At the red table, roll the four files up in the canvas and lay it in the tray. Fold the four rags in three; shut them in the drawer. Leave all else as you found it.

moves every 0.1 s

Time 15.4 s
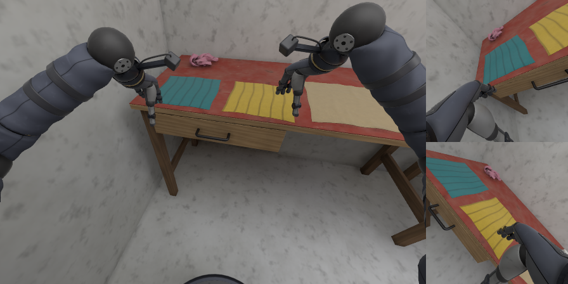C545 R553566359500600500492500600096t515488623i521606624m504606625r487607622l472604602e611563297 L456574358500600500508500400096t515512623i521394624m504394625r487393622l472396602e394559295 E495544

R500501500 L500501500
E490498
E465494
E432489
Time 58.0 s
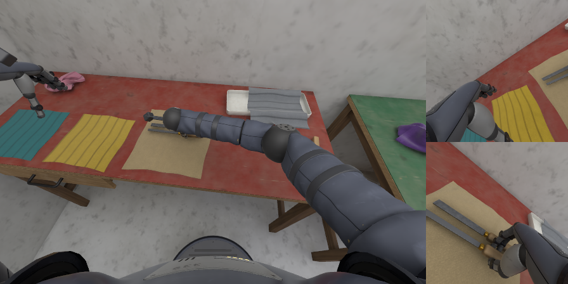C555 R471645365500600500517500598017t516529624i524560626m506560625r490543556l478542551e541586308 L383582345500600500502500400096t515512623i521394624m504394625r487393622l472396602e361552246 E500554

hold
R501506499
hold
hold
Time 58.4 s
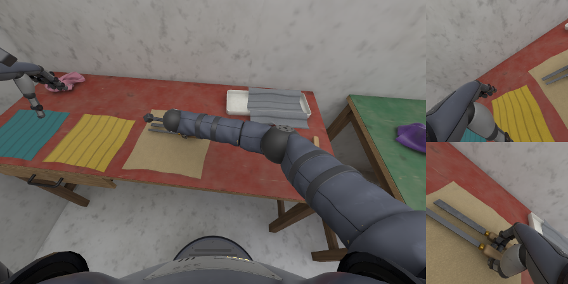C555 R471646365500600502517499598017t516529624i524560626m506560625r490543556l478542551e541587308 L383582345500600500502500400096t515512623i521394624m504394625r487393622l472396602e361553246 E500554

hold
R501505498
R501506497498499500500
R500506496498498500500
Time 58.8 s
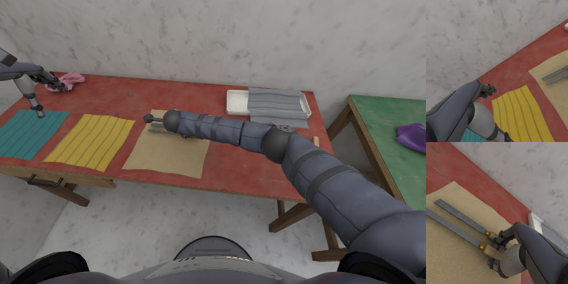C555 R471646365500600501516499599017t516529624i524560626m506560625r490543556l478542551e541587308 L383582345500600500502500400096t515512623i521394624m504394625r487393622l472396602e361553246 E500554

R500506495
hold
Rt502523493i497486495m500492497
hold
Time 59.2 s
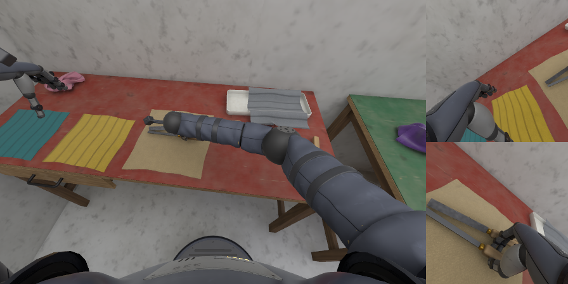C555 R471647363500600500516500599017t515529624i523560626m506561625r490543556l478542551e542587308 L383582345500600500502500400096t515512623i521394624m504394625r487393622l472396602e361552246 E500554

hold
hold
Rt501513496i499492497m500495498
Rt500501500i500499500m500499500
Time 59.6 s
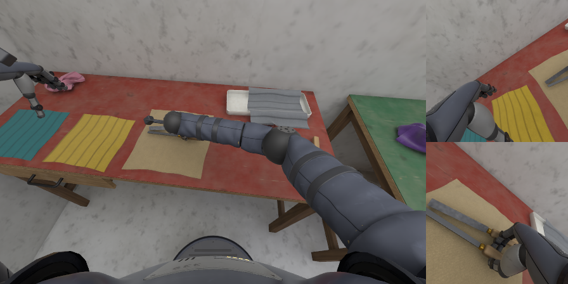C555 R471647363500600500516500599017t515528625i523560626m506561625r490543556l478542551e542587308 L383582345500600500502500400096t515512623i521394624m504394625r487393622l472396602e361552246 E500554

Rt500499500i500501500m500501500
Rt500498500i500503500m500503500
Rt500497500i500504500m500504500
Rt500496500i500508500m500505500r500499502l500499502
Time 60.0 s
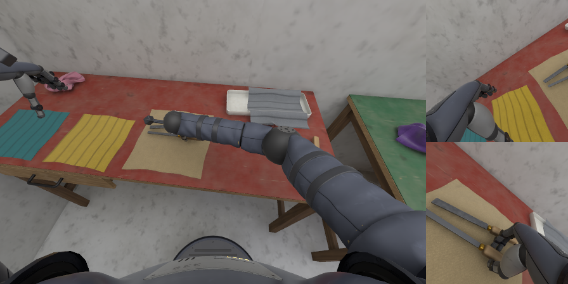C555 R471647363500600500516500599024t515525625i523564626m506564626r490543556l478542551e542587308 L383582345500600500502500400096t515512623i521394624m504394625r487393622l472396602e361552246 E500554

Rt500498500i500505500r500499504
Rt500501499i500503499l501498505
Rt500503499r500499506l500499503
Rt500502500
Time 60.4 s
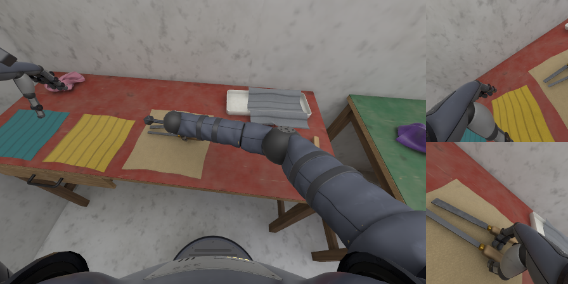C555 R471647363500600500516500599027t515525624i523568625m506567626r490541562l478540556e542587308 L383582345500600500502500400096t515512623i521394624m504394625r487393622l472396602e361552246 E500554

Ri501500500r500501503l500500502
Rr500500502
Ri500499500r500500502
Rt500501500r500499502l501500502
hold
R500499500
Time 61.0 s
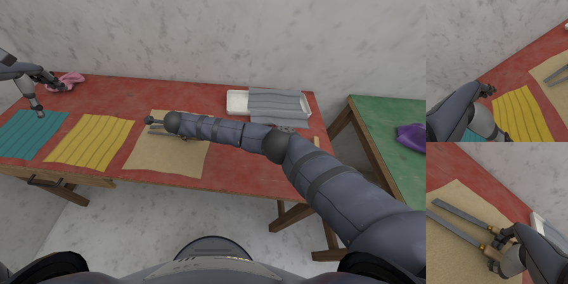C555 R471647363500600500516500599026t515526625i523567625m506567626r490541566l479540558e542587308 L383582345500600500502500400096t515512623i521394624m504394625r487393622l472396602e361552246 E500554

R501494500l500500501
R501489500e504492504
R501485500
R501483500
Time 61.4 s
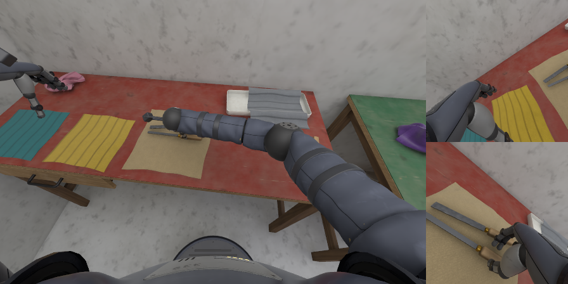C555 R471642363500600500516500599026t515526625i523567625m506567626r490541566l479539559e543585309 L383582345500600500502500400096t515512623i521394624m504394625r487393622l472396602e361552246 E500554

R501486499
R500491499
hold
R500500500
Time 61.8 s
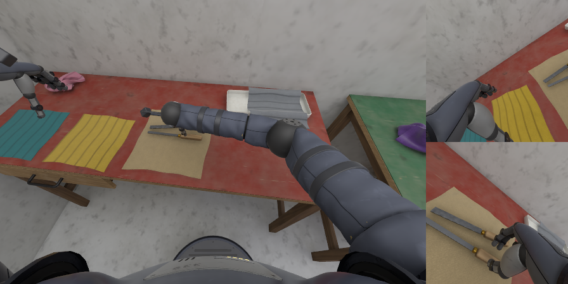C555 R471638363500600500516500599026t515526625i523567625m506567626r490541566l478539559e544583310 L383582345500600500502500400096t515512623i521394624m504394625r487393622l472396602e361553246 E500554

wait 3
Li501500500r500507501l500501501
Li502500500m501500500r500533498l502518507
Li502500500m502500500r501561474l505549500
Lr502555453l507563474
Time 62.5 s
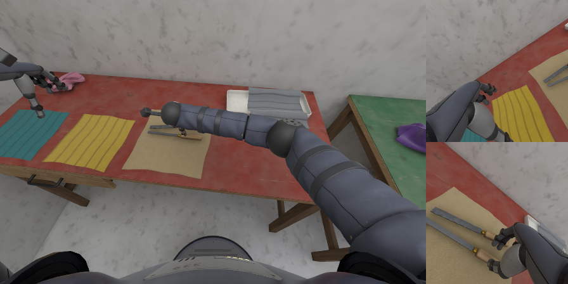C555 R471638363500600500516500599026t515526625i523567625m506567626r490541566l478539559e544583310 L383582345500600500502500400096t515512623i523395624m505394625r490429618l474417609e361552246 E500554

Lr500530450l504544454
Li501500500r501508473l501515461
Lr501501492l500501482
Lr501500498l500500494
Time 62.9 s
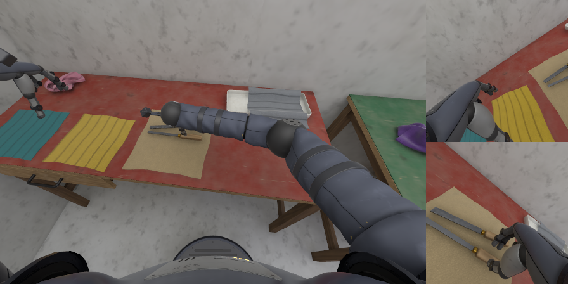C555 R471638363500600500516500599026t515526625i523567625m506567626r490541566l478539559e544583310 L383582345500600500502500400096t515512623i524395624m506394625r490460570l478461564e361552246 E500554

R502499500t500493500i500507500m500507500 L501501500t500493501i500511501m500508500r500500496l501500496
R504496499t500490500i500510500m500510500 L503502501t500488501i500515501m500512500r500500496
R508492499 L505504502t500488501i500513500m500512500
R513488498 L507506503t500487500i500511500m500512500
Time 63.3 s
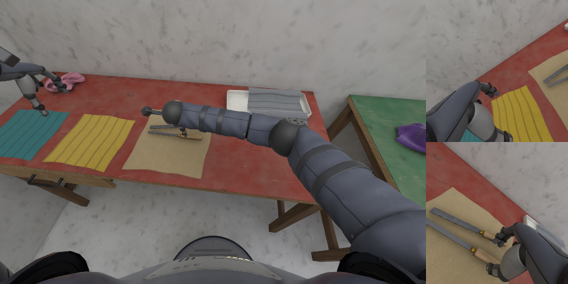C555 R473636363500600500516500599043t515518625i523576625m506576626r490541566l478539559e546583311 L384583346500600500502500400080t515501624i524409625m506405625r490460567l479461560e361553247 E500554

R518484496 L511507504t500488500i500512500m500512500
R524482495500502500500 L516509506t500487500i500512500m500512500
R532483494500505500500e530492504 L521511509t500490500i500505500m500511500
R541487493500508500500 L529513512500501500500t500496500i500503500m500505500
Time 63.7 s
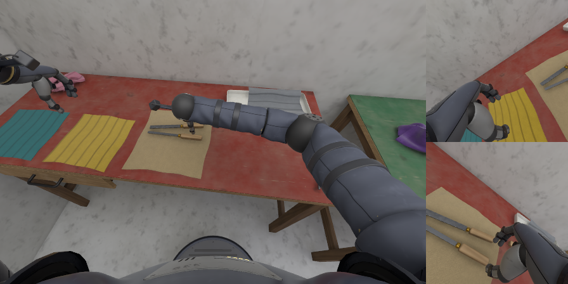C555 R483628361500600501519500598046t515516625i523577625m506577626r490541566l478539559e557580313 L391586349501600500502500400052t515487624i524421625m506419625r490460566l479461560e362555251 E500554

R547492493499511500500 L535514514t500497500m500504500
R549495493499514500500 L539514514500501501500t500499500i500503500
R550498492499515500500e534501493 L540514515500501500500t500492499i500505499m500505499r500499498l500500498
R550498491500515499500e534500492 L539515515500501500500t500499500i500501500m500501500r500500499l501500500
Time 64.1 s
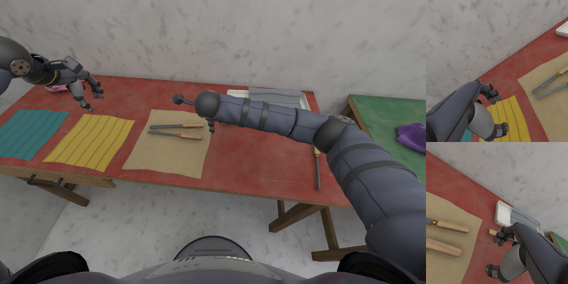C555 R504625357499600500538500593046t515516625i523577625m506577626r490541566l478539559e573580310 L407592355500600500500500400045t515484624i524424625m506424625r490460566l479461559e366561263 E500554

R550498492500515499500e534500490 L539514515500501500500i500498500m501499500l500500501
R550498492499515500500e533500488 L539514515500502500500r500500501l500500501
R550498492499515500500e533500486 L539514515m500499500
R550498492500514499500e532500485 L540514515500501500500
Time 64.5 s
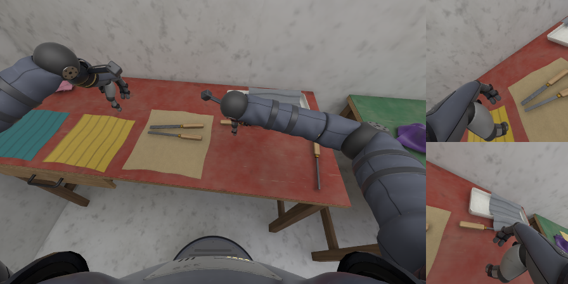C555 R526624354499600500558500582046t515516625i523577625m506577626r490541566l478539559e588581305 L424599362500600500498500400046t515484624i524423625m507423625r490460566l479461560e373568276 E500554

R550498492500514499500e532498484 L540514515
R550498492499515500500e531497483 L539514515501501500500
R548498492499516500500e528496483 L540515515501502500500
R547500493500516499500 L544515514
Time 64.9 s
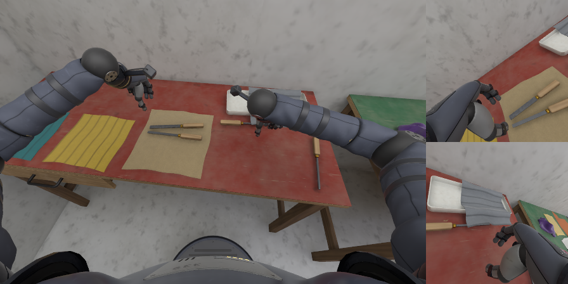C555 R548622350500600500575500566046t515516625i523577625m506577626r490541566l478539559e602579297 L442604368500600500496500400046t515484624i524422625m506423625r490460566l479461560e384573289 E500554

R544501495500516500500 L546515512500501500500
R539504496500517500500e517493488 L547514510e532507525
R534505497500517500500e514485494 L548513508
R532505498500517499500e513481496 L548513508
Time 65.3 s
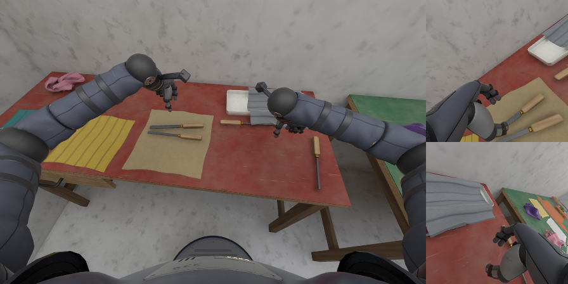C555 R566623348499600500589500546046t515516625i523577625m506577626r490541566l478539559e610576292 L463610373500600500496500400046t515484624i524422625m506423625r490460566l479461560e398577300 E500554

R532505499499517499500e511483496 L548514508500501500500
R532505499499517500500e510488494 L548513508
R532506498500517500500e509495492 L549513507
R532506498500517500500e508498492 L549513507501501500500
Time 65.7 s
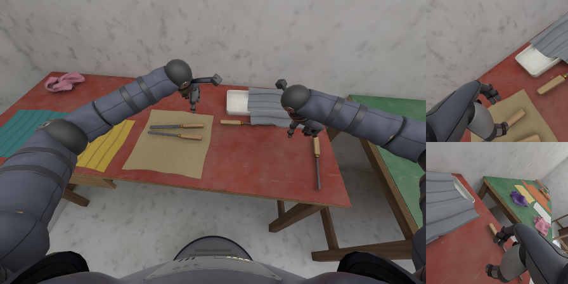C555 R580625348500600500598500521046t515516625i523577625m506577626r490541566l479539559e615571289 L484616377500600499495499400046t515484624i524422625m506423625r490460566l479461560e416579308 E500554

R532506498500517500500 L548514507
R532505498500517500500 L547513508
R531505498500517500500 L547513508
R531505498500517500500 L547513507
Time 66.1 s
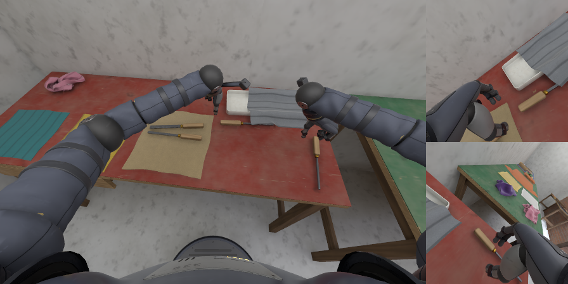C555 R594627347499600500600501495046t515516625i523577625m506577626r490541566l478539559e618571285 L505621380500600499494499400046t515484624i524422625m506423625r490460566l479461560e435581312 E500554

R528506498500515499500 L544513507501501500500
R524508499500513499500 L537514506e537492502
R519511499500510500500 L528517504e528488502
R512516499500507500500 L518521503e520492500
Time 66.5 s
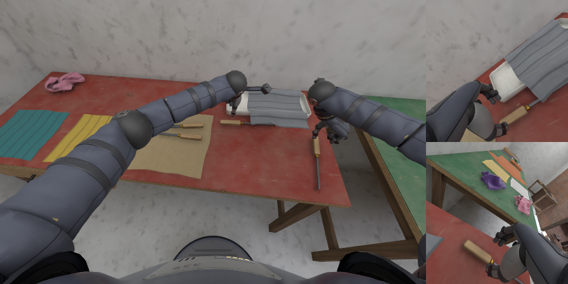C555 R605630346500600500597500475046t515516625i523577625m506577626r490541566l479539559e619572284 L522628383499600500493500400046t515484624i524422625m506423625r490460566l479461560e452578313 E500554

R506519499500504500500 L510524502e513497499
R502519500 L503525501e507500499
R501517500 L500522500e504501499
R499513500 L499516500
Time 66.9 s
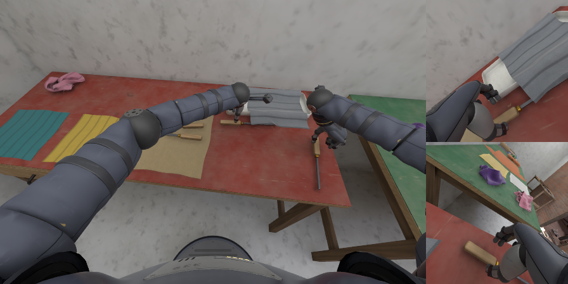C555 R607638346500600500596500471046t515516625i523577625m506577626r490541566l479539559e618575283 L524638383500600500493500400046t515484624i524422625m506423625r490460566l479461560e457577312 E500554

R499508500 L500510499
R500504500
hold
hold
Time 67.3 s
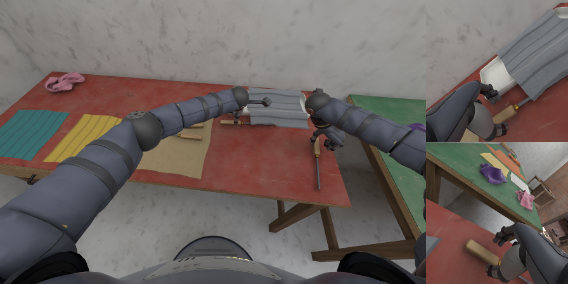C555 R607640346500600500596500471046t515516625i523577625m506577626r490541566l478539559e617576284 L524640383500600500493500400046t515484624i524422625m506423625r490460566l479461560e457578312 E500554

hold
R500504500t500503500i500499500m500499500 L499504501t500499500
R500509500t500509499i500497500m500496499r500500499l500500499 L499509501t500491499i500504500m500504499r500500499l500500499
R500513500t500503500m500496500r500499500l500499500 L500513500t500496500i500503500m500503500r500501500l501500500
R500515501t500506499i500497500m500497499 L501515500t500493499i500504500m500503500r500500499
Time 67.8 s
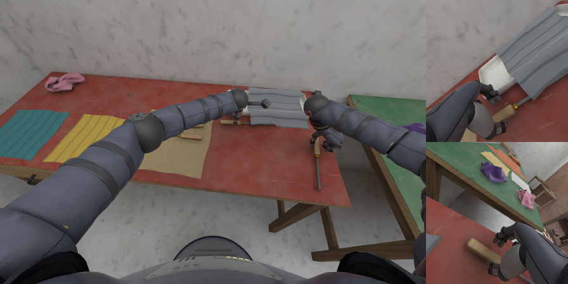C555 R607644346500600500596500472037t515522624i523575625m506574625r490540565l478539559e617577284 L524643383500600500493500400038t515478624i524425625m506426625r490460566l479461559e458580311 E500554

R501513501t500498500m500499500r500500501 L500514500t501484497i499508499m500508499r500500497l500499498
R501510500 L500511501t500498500i500502500m500501500r500499500l499500500
R500506500 Lt500506501i500499500r500500501l500500501
L500502500l500500501
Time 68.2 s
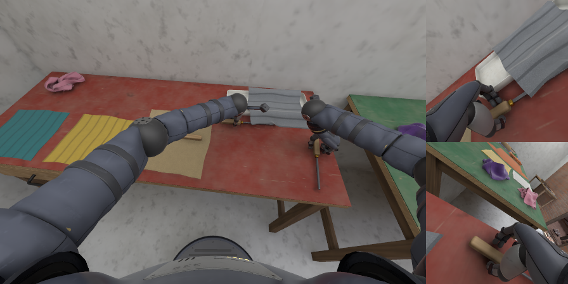C555 R607648347500600500596500471037t515521624i523573625m506573625r490540566l478539559e616579284 L524647384500600500493500400030t515474624i524429625m506428625r490460565l478461559e460582310 E500554

hold
hold
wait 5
Rt500504500i500495500m500495500 Lt500494500i500504500m500504500
hold
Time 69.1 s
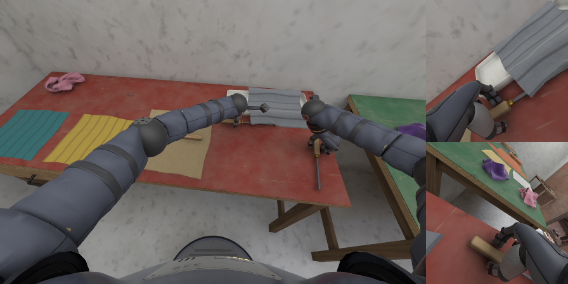C555 R607648347500600500596500471036t515521624i523572625m506572625r490540566l478539559e616579284 L524647384500600500493500400036t515479624i524428625m506428625r490460566l478461559e460582310 E500554

Rt500504500i500495500m500495500 Li500504500m500504500
Rt500504500i500495500m500495500 Lt500496500i500504500m500504500
Ri500495500m500495500 Lt500496500i500504500m500504500
Rt500504500i500495500m500495500 Lt500496500i500504500m500504500
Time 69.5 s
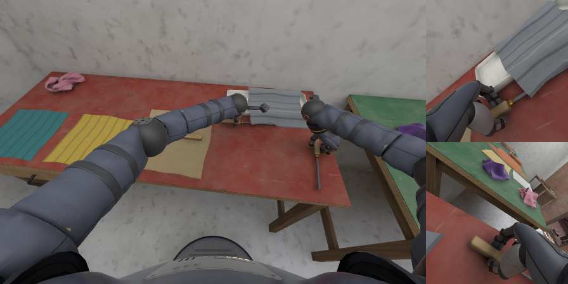C555 R607648347500600500596500471024t515526624i523565625m506565625r490540566l478539559e616579284 L524647384500600500493500400024t515472624i524433625m506433625r490460566l478461559e460582310 E500554

Rt500504500i500495500m500495500 L500502499t500496500i500504500m500504500
Rt500504500i500495500m500495500 Lt500496500i500504500m500504500
Rt500501500i500499500m500499500 Lt500501500i500502500m500499500
Rt501509497i500497498m500497498r500500499l501501499 L499501500t500493498i499502499m500503499r500500499
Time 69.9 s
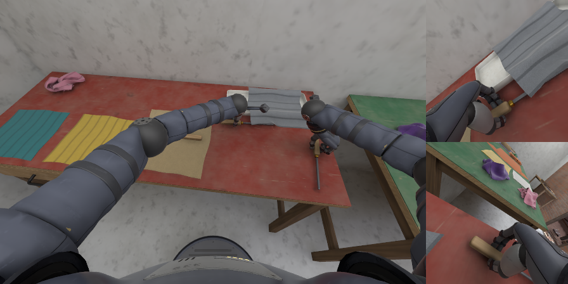C555 R607648347500600500596500471020t515527625i524561626m506562626r490540566l478539559e616579284 L524648384500600500493500400020t515471625i524436625m506436625r490460566l478461559e460582310 E500554

Rt501517495i499493497m500494497r500500497l501501498 Lt501484495i499506498m500506497r500500497l501500498
Rt502522493i498490497m499491496l501501497 Lt502478492i499509497m500510496
Ri498490497r500500497 Lt502480493r500500497l501499497
Ri498489497m499490496r500500497l500500498 Li499510497r500500497
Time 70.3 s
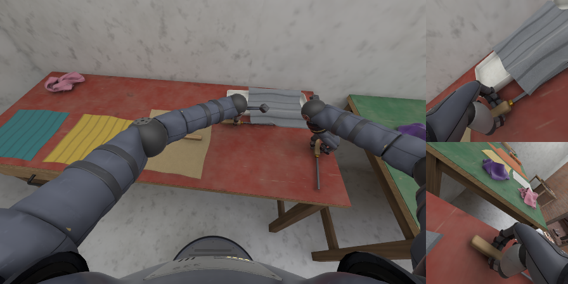C555 R607648347500600500596500471017t515530624i523562625m506562625r490540563l479540557e616579284 L524648383500600500493500400017t515468624i524436625m507436625r490460563l479460557e460582310 E500554

Ri499489496r500500497l500500498 Lm499510496l501500498
Rr500500497l500500498 Lr500500497l500500498
Ll500500498
Rr500501497l500501498
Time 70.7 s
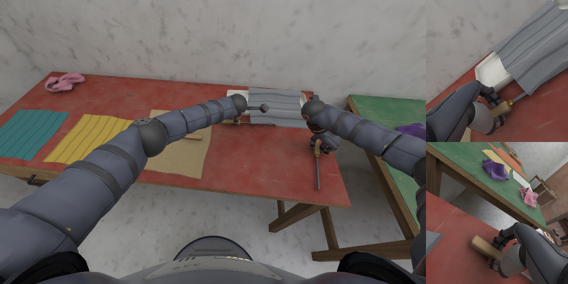C555 R607648347500600500596500471017t515529624i524561625m506561625r490540560l479540554e616579284 L524648384500600500493500400017t515468624i524437625m506436625r490460560l479460554e460582310 E500554

Lr500499497l500499498
R500499500 L498500499
R500496500r500501498l500501498 L495500496
R500491500 L490500493500501500500r500499499l500499498
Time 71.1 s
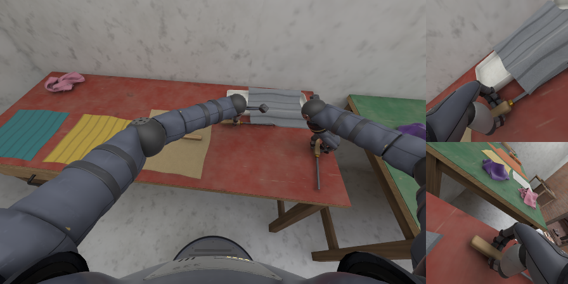C555 R607647347500600500596500471017t515529624i524561625m506561625r490541558l478541552e616579284 L523648383500600500493500400017t515468624i524437625m506436625r490459557l478459552e458582310 E500554

R500488499 L486500490
R499486499r499501499 L483498489500501500500
R499485499500499500500e504491500 L483497489i498510497r499498499
R497485499500498500500 L483494491
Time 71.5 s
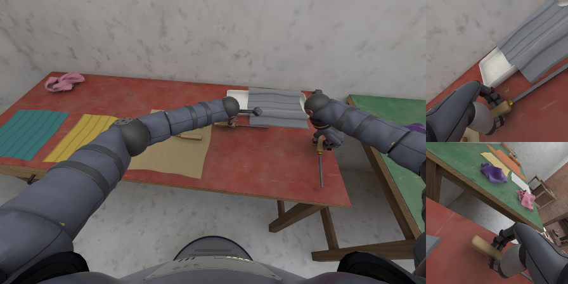C555 R607641347500600500596500472017t515529624i524561625m506561625r490542556l478542551e617576284 L517647378500600501491501400017t515468624i524437625m506436625r490458556l478458551e447583311 E500554

R494485498500495500500 L482488493499501500500e474492503
R491484497500492500500 L481481496
R488483496500490500500 L479478497
R485484496500488500500 L476478498
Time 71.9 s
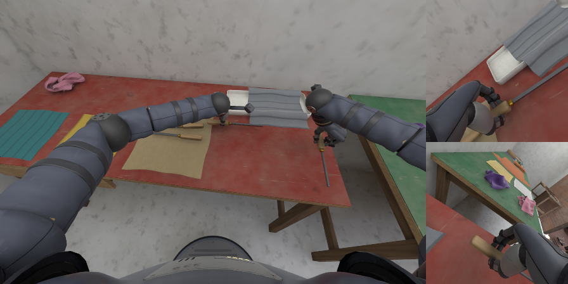C555 R603634345500600500598500483017t515529624i524561625m506561625r490542556l478542551e619573282 L508639376500600500491500400017t515468624i523437625m506436625r490457556l478458551e436580312 E500554

R484485497500486500500 L472481499500499500500
R482488498500484500500 L469487500
R480492499500483500500 L467493500500499500500e471493496
R479494500500482500500 L465497501e471493495
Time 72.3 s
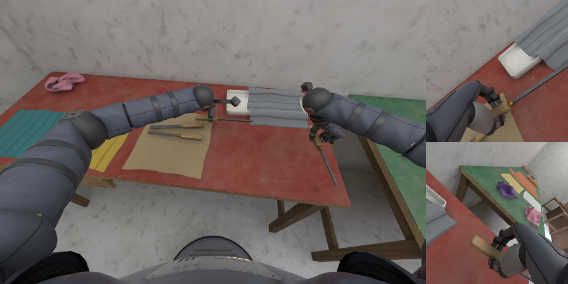C555 R595628345500600500600500506017t515529624i524561625m506561625r490542556l478542551e621571281 L495633376500600500492500400017t515468624i523437625m506436625r490457556l478458551e423577311 E500554

R479495500500481500500 L465499502499498500500
R479496501500481500500 L465499502
R479497500500482500500 L465499501500499500500
R479497500500481500500e501494501 L465500501500499500500
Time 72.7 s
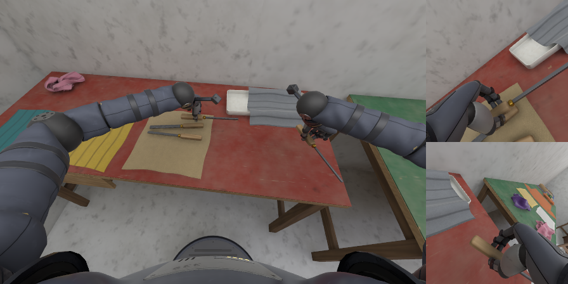C555 R586626345500600500594500534017t515529624i524561625m506561625r490542556l478542551e621570281 L480632377500600500494500400017t515468624i523437625m506436625r490457556l478458551e411575307 E500554

R478496500500481501500 L465500501500498500500
R479495500500482501500 L464500501
R480496500500482500500 L465500501500499500500e477495488
R479496500500481500500 L465500501500498500500e479493489
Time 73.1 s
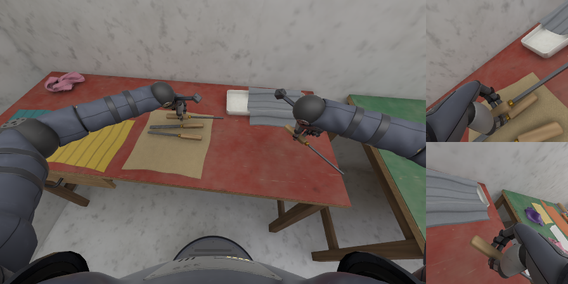C555 R577624345500600500581500559017t515529624i524561625m506561625r490542556l478542551e621568282 L464632377500600500496500400017t515468624i523437625m506436625r490457556l478458551e400574302 E500554

R479496500500481500500 L465500502500498500500
R479496500500481500500 L466501501
R479497500500482500500 L468501501500499500500
R479498501500483500500 L474502501
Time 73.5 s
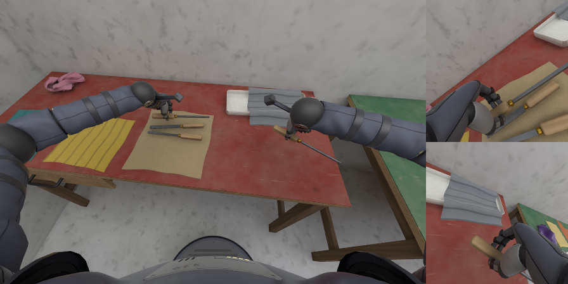C555 R568622345500600500560500580017t515529624i524561625m506561625r490542556l478542551e621567282 L449632378500600500498500400017t515468624i523437625m506436625r490457556l478458551e392572297 E500554

R478498502500485501500 L483506501500499500500
R479499502500487501500 L491509500
R481500502500490500500 L497509500
R485501502500492500500 L499508500
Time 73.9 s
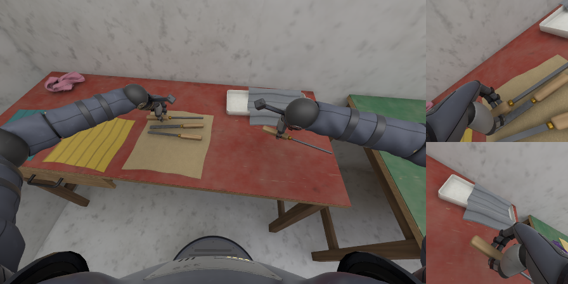C555 R558621346500600500543500590017t515529624i524561625m506561625r490542556l478542551e619568285 L444635378500600500499500400017t515468624i523437625m506436625r490457556l478458551e390573295 E500554

R489501502500494500500e497498505 L500506500
R494501500e499497503 L501504500
R498500500
hold
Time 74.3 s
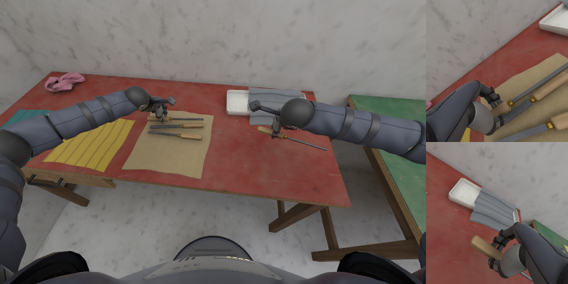C555 R555621347500600500538500592017t515529624i524561625m506561625r490542556l478542551e618567286 L444636378500600500499500400017t515468624i523437625m506436625r490457556l478458551e390574295 E500554

hold
hold
L499503499500499500500
L499506498500498500500
L500508497500498500500
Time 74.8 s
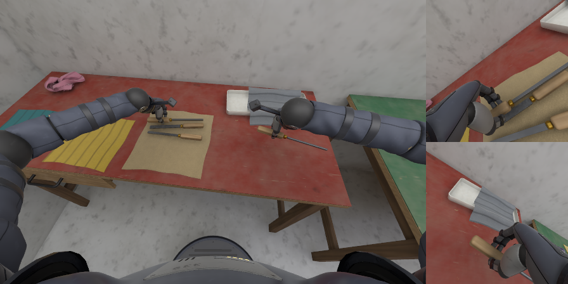C555 R555621347500600500538500592017t515529624i524561625m506561625r490542556l478542551e618567286 L444638378500600500501500400017t515468624i523437625m506436625r490457556l478458551e390575295 E500554

L500509496500497500500
L500511497
L500511498500499500500e502502501
L500509499e501500501
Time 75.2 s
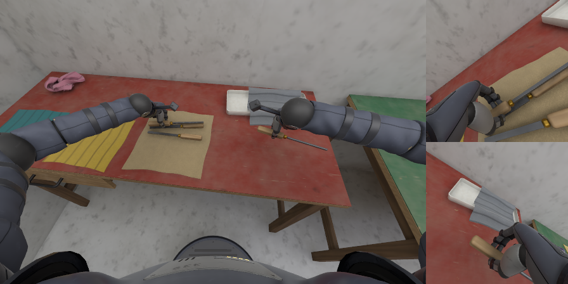C555 R555621347500600500538500592017t515529624i524561625m506561625r490542556l478542551e618567286 L444642377500600500504500400017t515468624i523437625m506436625r490457556l478458551e391576294 E500554

L500507500
hold
hold
hold
Lt501490497i499505498m500505498
